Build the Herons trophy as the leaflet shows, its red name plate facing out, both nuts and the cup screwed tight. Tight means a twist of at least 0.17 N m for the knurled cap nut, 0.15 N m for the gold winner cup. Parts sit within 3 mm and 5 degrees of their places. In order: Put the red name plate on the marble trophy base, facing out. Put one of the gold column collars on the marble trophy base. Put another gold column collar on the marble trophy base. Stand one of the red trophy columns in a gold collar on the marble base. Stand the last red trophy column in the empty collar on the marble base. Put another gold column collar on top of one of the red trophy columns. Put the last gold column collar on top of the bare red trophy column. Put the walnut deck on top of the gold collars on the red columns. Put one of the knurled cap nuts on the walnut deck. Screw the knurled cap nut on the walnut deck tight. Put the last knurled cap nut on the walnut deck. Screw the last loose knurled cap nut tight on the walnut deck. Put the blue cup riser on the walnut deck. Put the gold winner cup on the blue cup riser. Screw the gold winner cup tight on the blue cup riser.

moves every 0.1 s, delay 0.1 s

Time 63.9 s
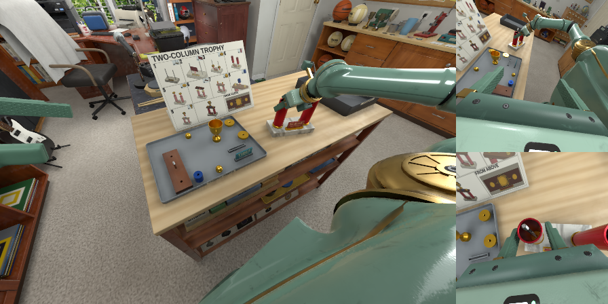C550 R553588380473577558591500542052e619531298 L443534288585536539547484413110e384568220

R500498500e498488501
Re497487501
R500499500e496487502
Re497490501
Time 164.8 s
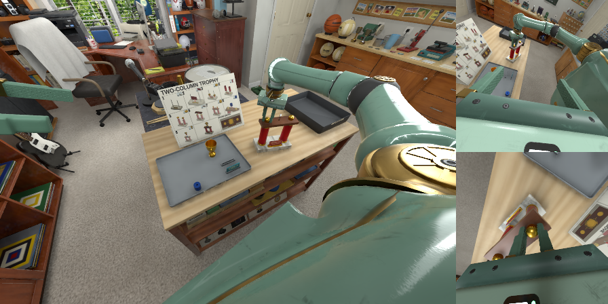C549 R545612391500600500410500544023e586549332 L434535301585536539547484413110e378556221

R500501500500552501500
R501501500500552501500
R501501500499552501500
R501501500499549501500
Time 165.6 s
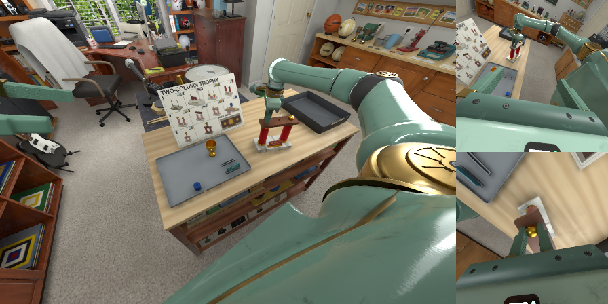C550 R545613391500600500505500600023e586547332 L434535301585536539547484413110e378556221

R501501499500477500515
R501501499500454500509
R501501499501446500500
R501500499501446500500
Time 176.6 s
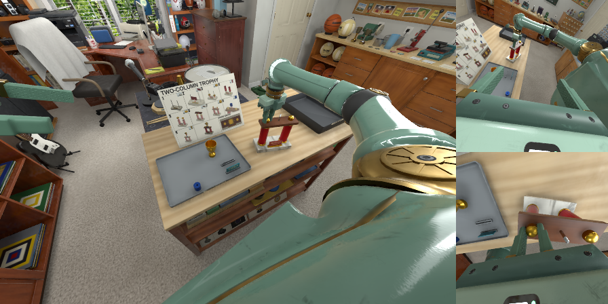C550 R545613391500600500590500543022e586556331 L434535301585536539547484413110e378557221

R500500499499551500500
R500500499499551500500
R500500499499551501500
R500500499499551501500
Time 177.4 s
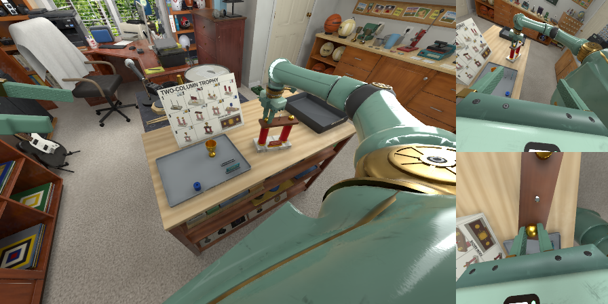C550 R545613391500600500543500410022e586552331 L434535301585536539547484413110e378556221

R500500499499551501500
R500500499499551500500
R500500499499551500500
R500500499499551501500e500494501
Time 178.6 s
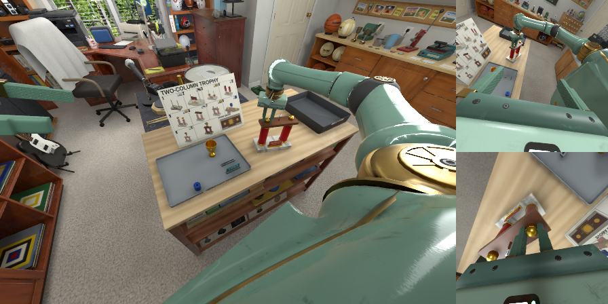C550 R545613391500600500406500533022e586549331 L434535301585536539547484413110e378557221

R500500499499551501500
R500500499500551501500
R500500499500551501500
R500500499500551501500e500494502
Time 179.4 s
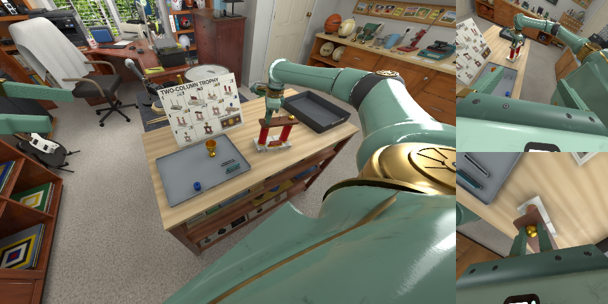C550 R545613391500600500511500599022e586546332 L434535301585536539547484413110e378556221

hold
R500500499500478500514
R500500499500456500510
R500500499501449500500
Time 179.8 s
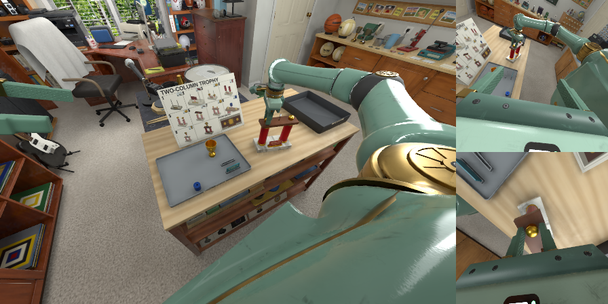C550 R545613391500600500489500599036e586546332 L434535301585536539547484413110e378556221

R500499500501448500500
R500499500501448500500
R500499500500449500500
R501499500500449499500
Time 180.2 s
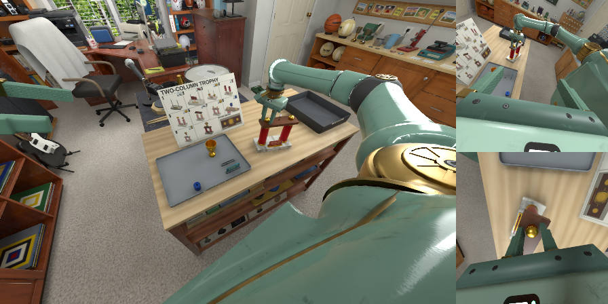C550 R545613391499600500421499562032e586548331 L434535301585536539547484413110e378556221

R500500499501449499500
R500500499501449500500
R501499500501449500500
R500499500501449500500e500499500
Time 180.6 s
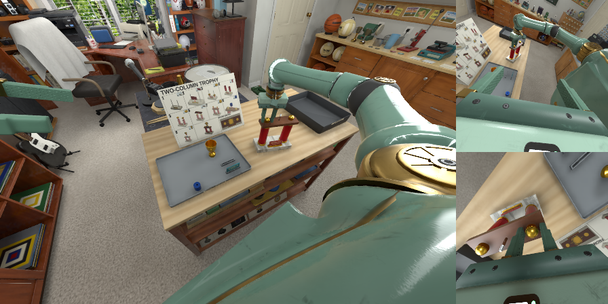C550 R545613391500600500401500488032e586549331 L434535301585536539547484413110e378556221

R500500499500449500500
R500499499500449499500
R500499500501449499500
R500500500501449500500
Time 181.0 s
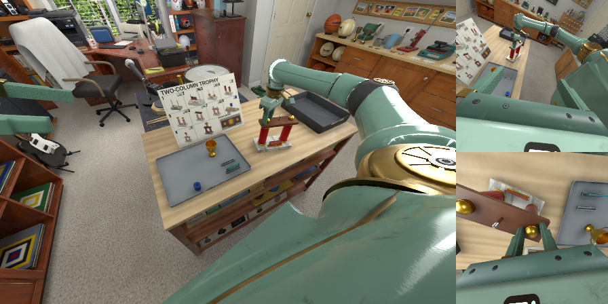C550 R545613391500600500438500422032e586550331 L434535301585536539547484413110e378556221

R500500500501449500500
R501499499501449500500
R500499499501449500500
R500500500501449499500
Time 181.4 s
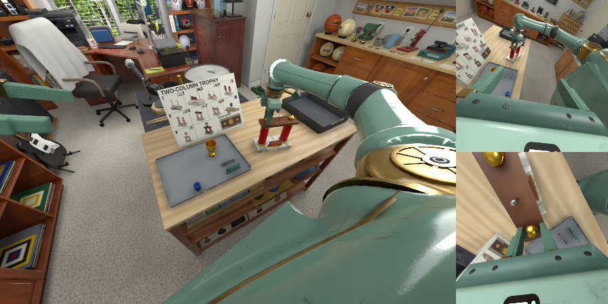C550 R545613391499600500511500401032e586552331 L434535301585536539547484413110e378556221

R500499500501449499500
R501499500500449500500
R500499499500449500500
R500500499501449500500e500499501
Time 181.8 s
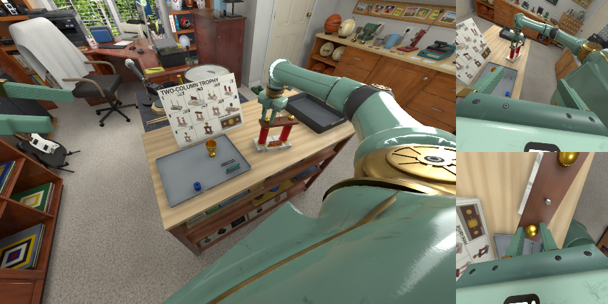C550 R545613391499600500578500437032e586553331 L434535301585536539547484413110e378556221

R500500500501449500500
R501499500501450500500
R500500499501449500500
R500500499501449500500
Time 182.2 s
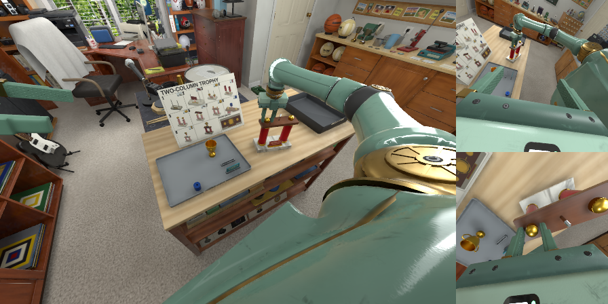C550 R545613391500600500599500511032e586554331 L434535301585536539547484413110e378556221

R500499500501449500500
R500499500501449499500
R500500500500453499500
R500500499500471500500
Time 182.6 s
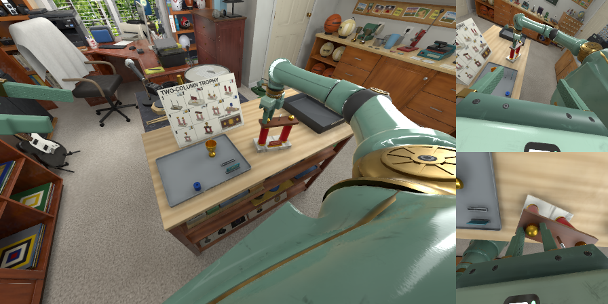C550 R545613391500600500563500578032e586555331 L434535301585536539547484413110e378556221

hold
R501499500500499500500
hold
hold
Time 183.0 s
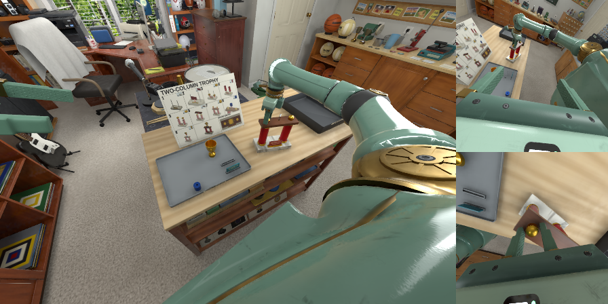C550 R545613391500600500549500587032e585556331 L434535301585536539547484413110e378556221

R500500499500522500468
R500500499500544500500
R500499499500550500500
R500499499499551500500
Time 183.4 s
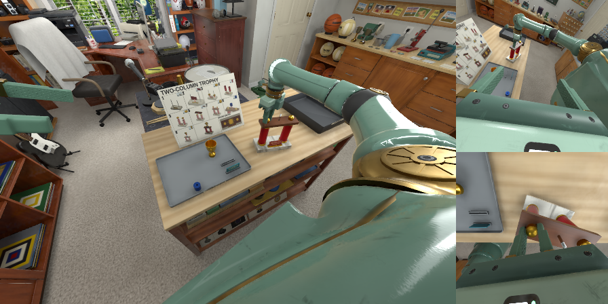C550 R545613391500600500581500559023e585556330 L434535301585536539547484413110e378556221

R500499499499551501500
R500499499500551501500
R500499499499551501500e501494501
R500499499499551501500
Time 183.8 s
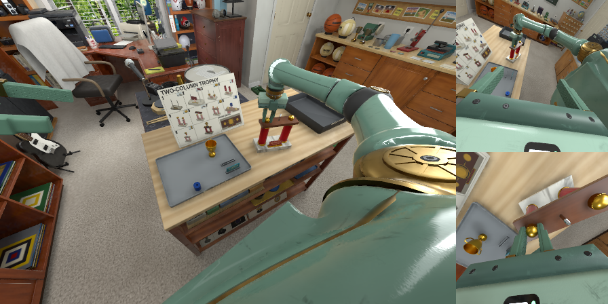C550 R545613391500600501599500485023e586554331 L434535301585536539547484413110e378556221

R500499499499551501500
R500499499499551501500
R500499499500551500500
R500499499500551500500
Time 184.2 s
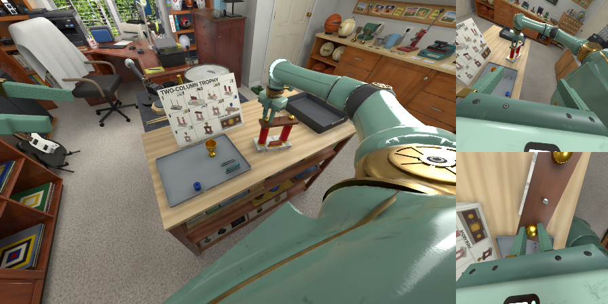C550 R545613391500600500559500419023e586552331 L434535301585536539547484413110e378556221

R500499499499550501500
R500499499499551501500
R500499499499551500500
R500499499499551500500
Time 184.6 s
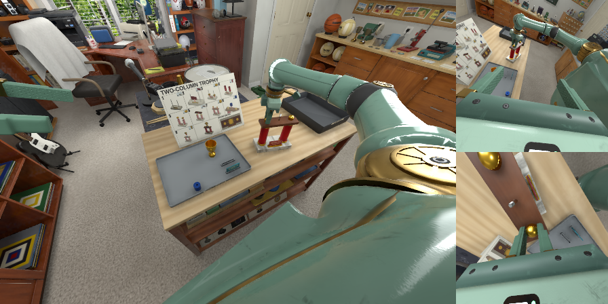C550 R545613391500600500485500401023e586552331 L434535301585536539547484413110e378556221

R500499499499550500500
R500499499499551501500e500494501
R500499499499551501500
R500499499499551500500
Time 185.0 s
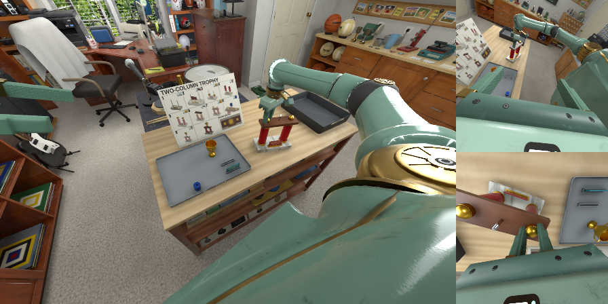C550 R545613391500600500420500440023e586550331 L434535301585536539547484413110e378556221

R500499499499551500500
R500499499499551501500
R500499499500551501500
R500499499500551501500
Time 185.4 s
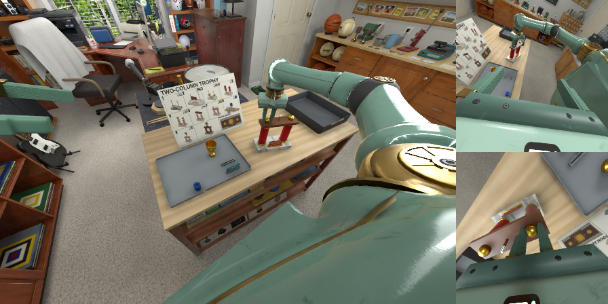C550 R545613391500600500401500514022e586549331 L434535301585536539547484413110e378556221

R500499499499551501500
R500499499499551501500
R500499499500551501500
R500499499500551500500
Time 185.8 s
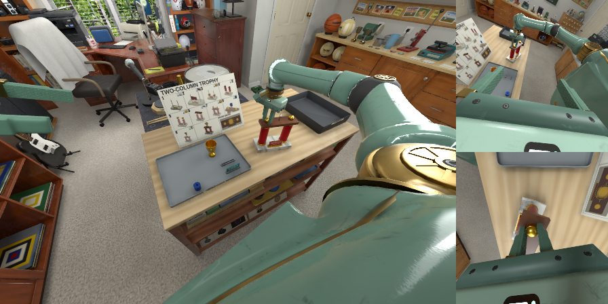C550 R545613391500600500440500580022e586548332 L434535301585536539547484413110e378556221

R500499499499551500500e500494500
R500499499499548501500
R500499499500529500500
R500499499500509500500
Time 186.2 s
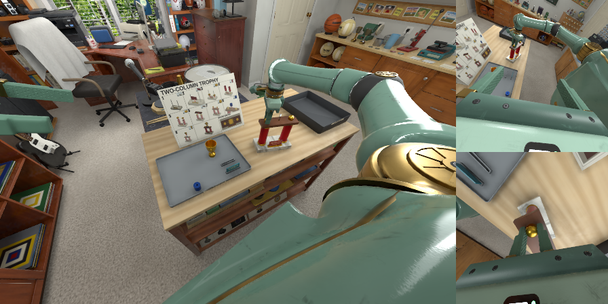C550 R545613391499600500507500600022e586546332 L434535301585536539547484413110e378556221

hold
hold
R500499499500478500515
R500499499501455500510
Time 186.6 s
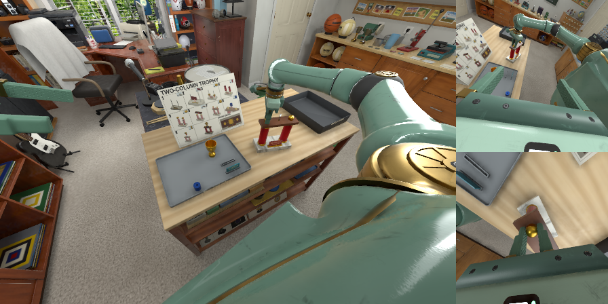C550 R545613391500600500506500600022e586546332 L434535301585536539547484413110e378556221

R500499499501448500500
R501500499501448500500
R500500500500448499500
R500499500500448499500
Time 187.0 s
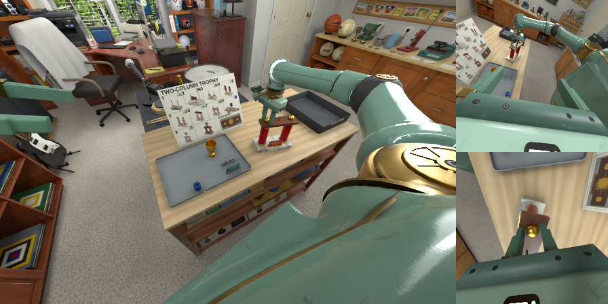C550 R545613391499600500433499574032e586548331 L434535301585536539547484413110e378556221

R500499500501448500500
R501500499501448500500
R501500499501449500500
R500499500500448500500e499500500
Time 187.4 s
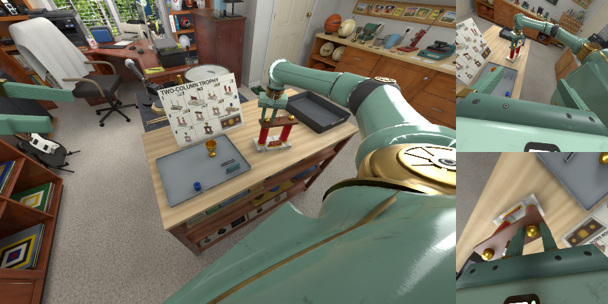C550 R545613391499600500400499504032e586549331 L434535301585536539547484413110e378556221

R500499500500448499500
R500499500501448499500
R500500499501448500500
R500500499501448500500
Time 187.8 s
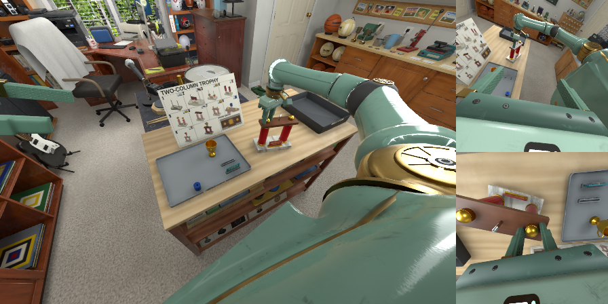C550 R545613391500600500428500431032e586550331 L434535301585536539547484413110e378557221

R501499500501448500500
R500499500501448500500
R500500500501448499500
R500500499501447499500
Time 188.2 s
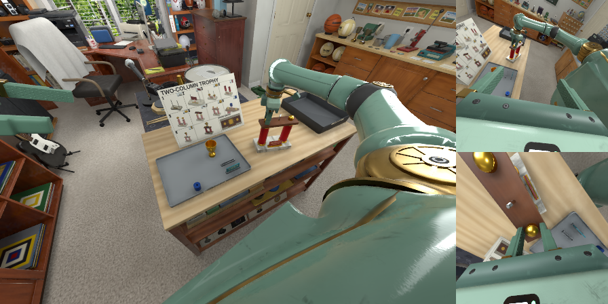C550 R545613391499600500500500400032e586552331 L434535301585536539547484413110e378557221

R500499499500448500500e500500500
R500499500500448500500
R501499500501448500500
R501500499501448500500
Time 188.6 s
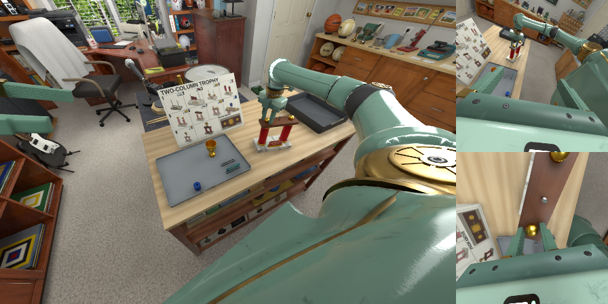C550 R545613391499600500572500431032e586552331 L434535301585536539547484413110e378556221

R501500500501448500500
R500499500501448500500
R500499499501448500500
R500500499501448500500
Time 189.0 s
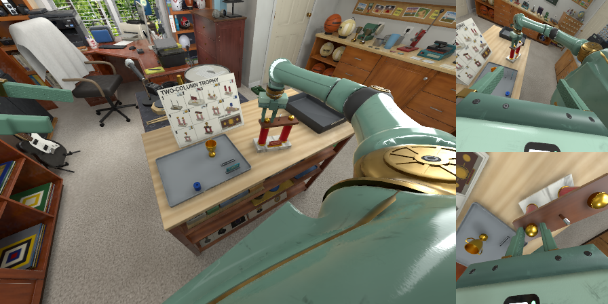C550 R545613391499600500600501504032e586554331 L434535301585536539547484413110e378556221

R500500500501448499500
R500499500501452499500e499499501
R500499499500470500500
hold
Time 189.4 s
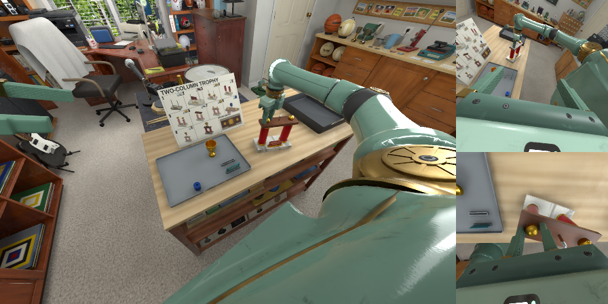C550 R545613391500600500572500569032e586555331 L434535301585536539547484413110e378556221

R500500500
R500500500500500500500
hold
R500499500500500500493
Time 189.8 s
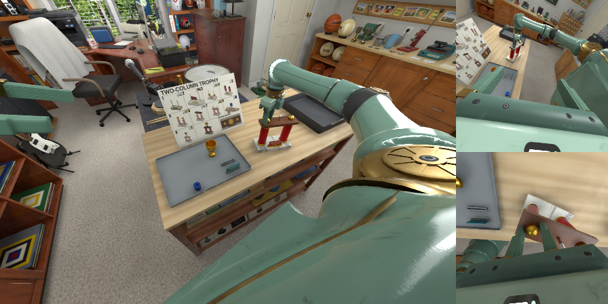C550 R545613391500600500569500572032e586555331 L434535301585536539547484413110e378556221

hold
R500499499500500500493
hold
R500500499500504500500
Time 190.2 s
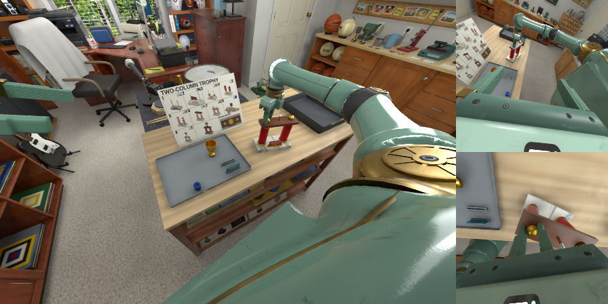C550 R545613391500600500569500572023e585555331 L434535301585536539547484413110e378556221

R500500499500523500500
R500500499500543500493
R500500499500552500504
R500500499499553501500
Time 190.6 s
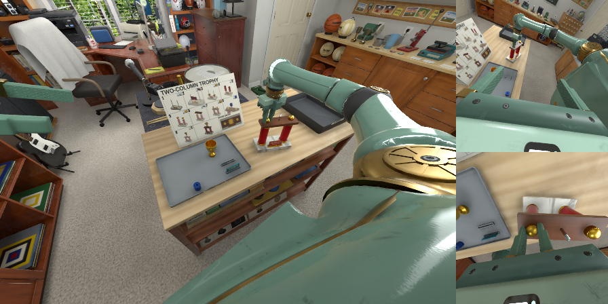C550 R545613391500600500594500535023e586554331 L434535301585536539547484413110e378556221

R500500499499553501500
R500500499499554500500
R500500499499553500500
R500500499499554500500
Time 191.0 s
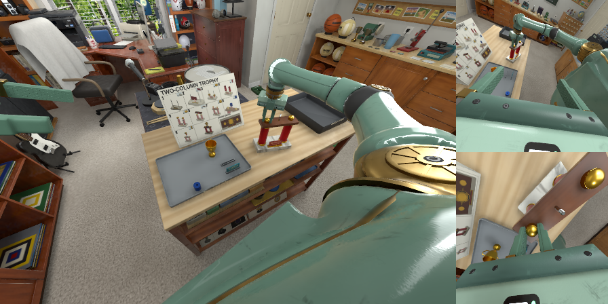C550 R545613391500600500590500455023e586553331 L434535301585536539547484413110e378556221

R500500499499554500500
R500500499499553500500
R500500499499554500500
R500500499499554500500
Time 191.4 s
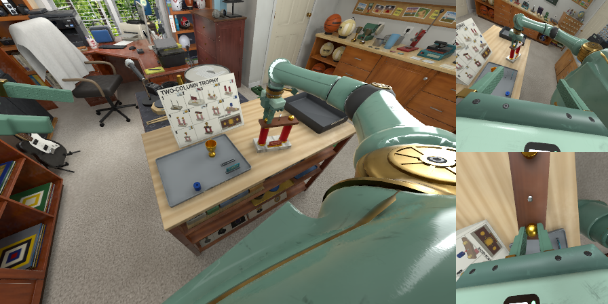C550 R545613391500600500528500404023e586553331 L434535301585536539547484413110e378556221

R500500499499553500500
R501500499500554500500e501494501
R501500499500554501500
R500500499499554501500
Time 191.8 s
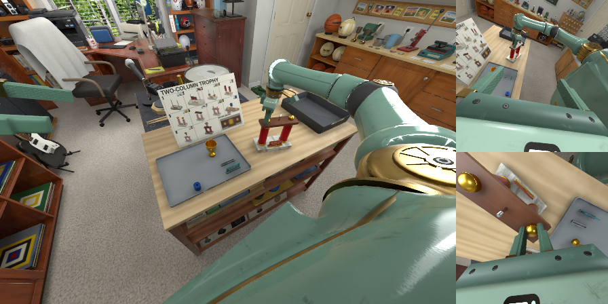C550 R545613391500600501449501414023e586551331 L434535301585536539547484413110e378556221

R500500499499555501500
R500500499499554500504
R500499499499554500500
R500499500499554501500
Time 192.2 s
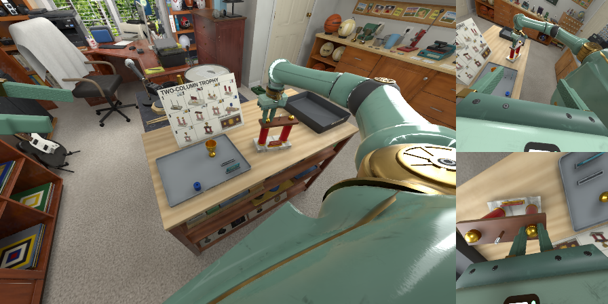C550 R545613391500600500402500479023e586550331 L434535301585536539547484413110e378556221

R500499500500555501500
R500499500500555500500
R500500500499554500500
R500500500499549501500e500495500
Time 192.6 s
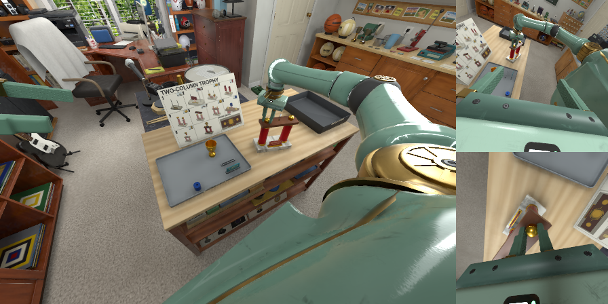C550 R545613391500600500419500558023e586549332 L434535301585536539547484413110e378556221

R500500499500531501500
hold
R500499500500502500500
hold
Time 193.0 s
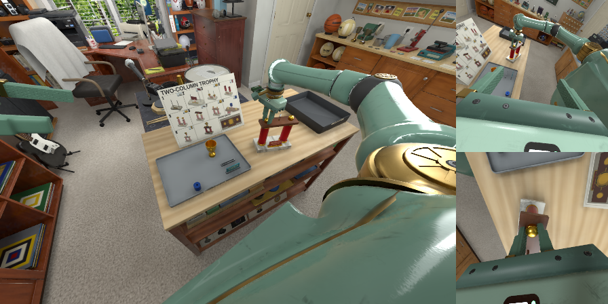C550 R545613391500600500445500584023e586548332 L434535301585536539547484413110e378556221

hold
R500499500500522500500
R500499500500540500500
R500499499500528500500
R500499499500509500504
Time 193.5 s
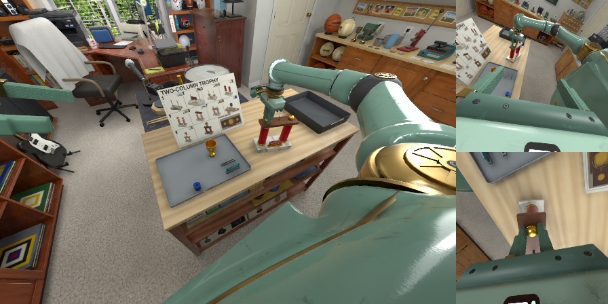C550 R545613391500600500473500596023e586547332 L434535301585536539547484413110e378556221

hold
hold
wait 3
R500499499500518500500
R500499499500533500500
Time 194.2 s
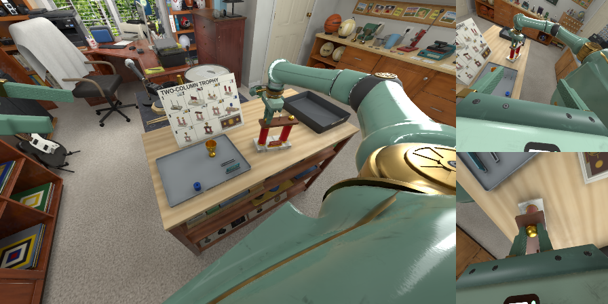C550 R545613391500600500480500598022e586547332 L434535301585536539547484413110e378556221

R501500499500524501500
R501500499
hold
hold
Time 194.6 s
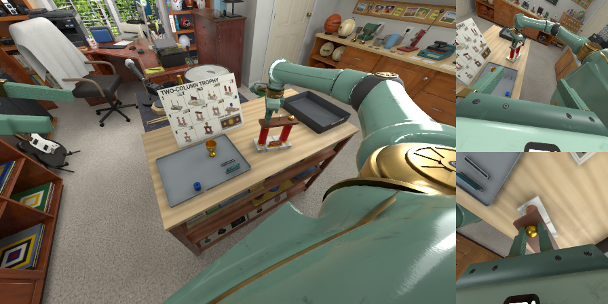C550 R545613391499600500512500599023e586547332 L434535301585536539547484413110e378556221

R501500499500501499515
R501500499500501499511
R500499499500500500500
hold
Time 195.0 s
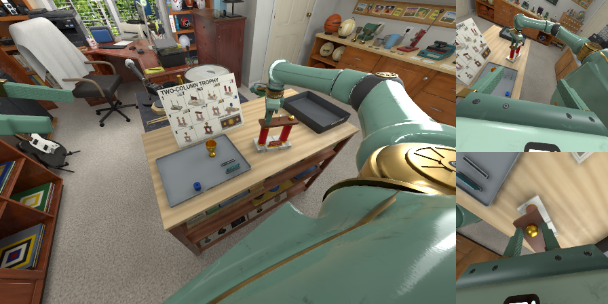C550 R545614391500600500513500599036e586547332 L434535301585536539547484413110e378556221

hold
hold
R500500500500478500500
R500500500500457500500
R500499500501451500500
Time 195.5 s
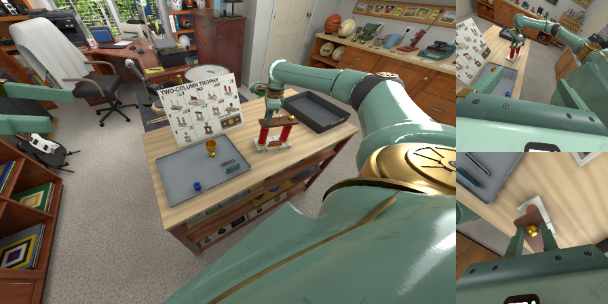C550 R545613391500600500499500600034e586547332 L434535301585536539547484413110e378556221

R500499500501450500500
R500499499500450499500
R500500499501450499500e500499500
R500500500501450500500
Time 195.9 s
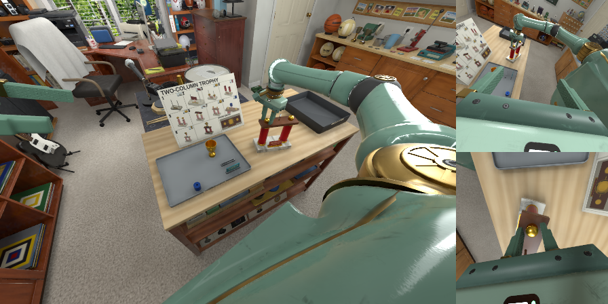C550 R545613391500600500430500572034e586549332 L434535301585536539547484413110e378556221

R501499500500450500500
R501500499500450500500
R500500500501450500500
R500499500501450499500
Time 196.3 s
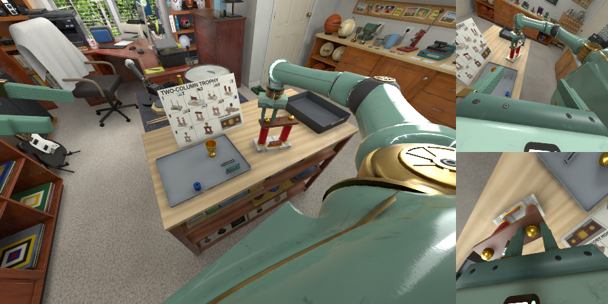C550 R545614391499600500400499503034e586549331 L434535301585536539547484413110e378557221

R500499499501450499500
R500500499501450500500
R501500500500453500500
R500499500500471500500
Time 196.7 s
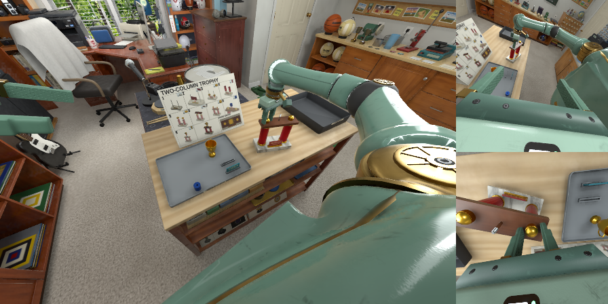C550 R545614391500600500426500432034e586551331 L434535301585536539547484413110e378557221

R500499499500491500500
hold
hold
R500488500501498499500
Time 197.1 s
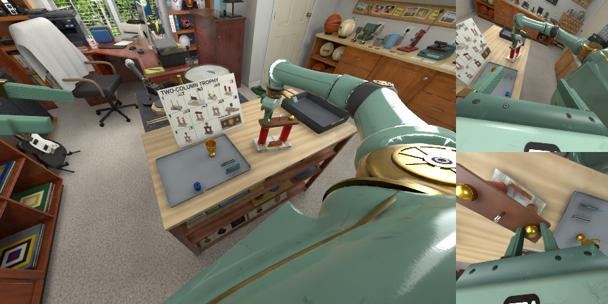C550 R545614391500600500446500416034e586551331 L434535301585536539547484413110e378557221

R500479499502495499504
R495484495503490498500
R490494491504485496500
R487502488505483496500
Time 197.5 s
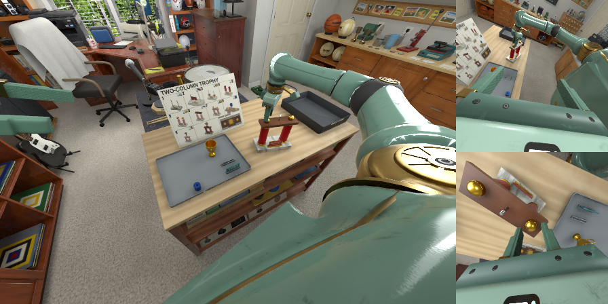C550 R544608390501600503454503412038e587549331 L434535301585536539547484413110e378557221

R485506486505483496500
R484507486505483496500
R483508485505483496500
R483507485505483496500
